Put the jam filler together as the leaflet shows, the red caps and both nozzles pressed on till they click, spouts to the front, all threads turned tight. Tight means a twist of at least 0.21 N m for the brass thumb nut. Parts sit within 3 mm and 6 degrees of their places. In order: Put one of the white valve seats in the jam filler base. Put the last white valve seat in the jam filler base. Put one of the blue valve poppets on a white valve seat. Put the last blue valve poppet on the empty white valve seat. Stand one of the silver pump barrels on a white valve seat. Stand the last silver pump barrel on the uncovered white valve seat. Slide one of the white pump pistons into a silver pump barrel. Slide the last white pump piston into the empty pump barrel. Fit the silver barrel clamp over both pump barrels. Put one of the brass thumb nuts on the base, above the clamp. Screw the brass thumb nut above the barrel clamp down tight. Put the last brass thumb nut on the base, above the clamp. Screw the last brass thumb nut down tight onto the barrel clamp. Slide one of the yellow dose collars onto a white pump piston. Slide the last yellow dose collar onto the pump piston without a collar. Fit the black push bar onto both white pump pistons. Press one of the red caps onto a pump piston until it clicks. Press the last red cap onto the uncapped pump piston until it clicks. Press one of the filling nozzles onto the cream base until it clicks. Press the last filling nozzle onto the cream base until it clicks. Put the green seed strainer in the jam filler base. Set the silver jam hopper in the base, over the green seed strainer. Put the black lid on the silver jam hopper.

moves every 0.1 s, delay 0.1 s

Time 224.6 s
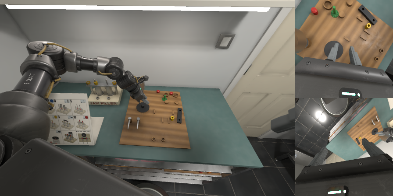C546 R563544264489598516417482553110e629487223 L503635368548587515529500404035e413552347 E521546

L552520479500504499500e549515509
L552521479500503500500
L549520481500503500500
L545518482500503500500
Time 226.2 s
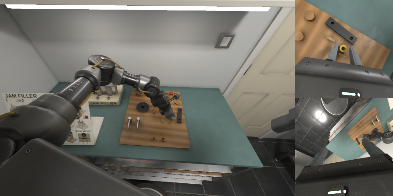C546 R563543264489598516417482553110e629487223 L542654353549587510521500402035e452567351 E521546

L500509500
L500503500
hold
L500500500501500500479
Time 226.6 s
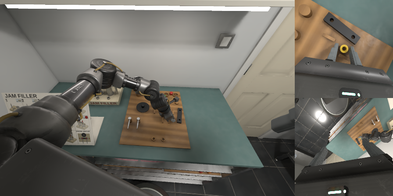C546 R563543264489598516417482553110e629487223 L542659353549587510521500402035e453570350 E521546

L500500500
hold
hold
hold
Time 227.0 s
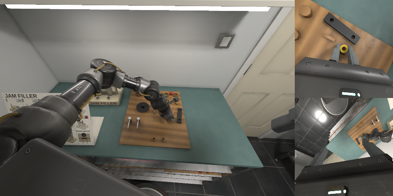C546 R563543264489598516417482553110e629487223 L542659353549587511521501402023e453570350 E521546

hold
L498490500
L495480502
L486471507e483474505
L475468512e473471505
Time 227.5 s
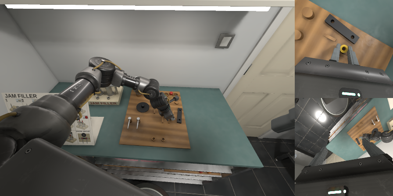C546 R563543264489598516417482553110e629487223 L541655353549587511521501402023e451567350 E521546

L463468517
L456472520
L453475522499500500500
L452477522
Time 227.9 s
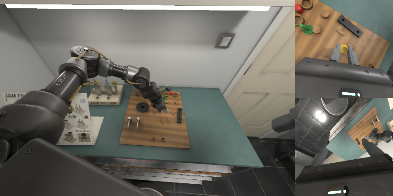C546 R563543264489598516417482553110e629487223 L525641361549587511521501402023e432555351 E521546

L451480523
L452481523500499500500
L451482523
L450483523e459485486
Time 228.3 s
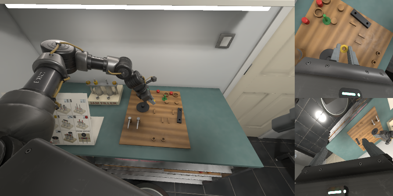C546 R563543264489598516417482553110e629487223 L508633369549587511521500402023e417551349 E521546

L450483523e463486485
L451483524
L450483524500499501500
L451484523
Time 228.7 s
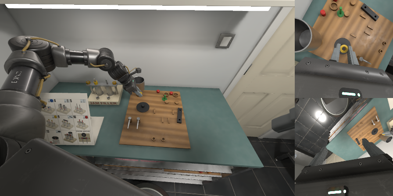C546 R563543264489598516417482553110e629487223 L487626378549586511522500402023e401546342 E521546

L450483523
L450484523
L450484523500499500500
L450484524
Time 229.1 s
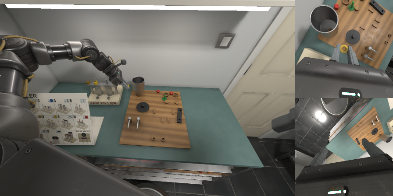C546 R563543264489598516417482553110e629487223 L464618389548587512522501403023e389543335 E521546

L450485523e491490492
L451485523
L454487522
L458491520
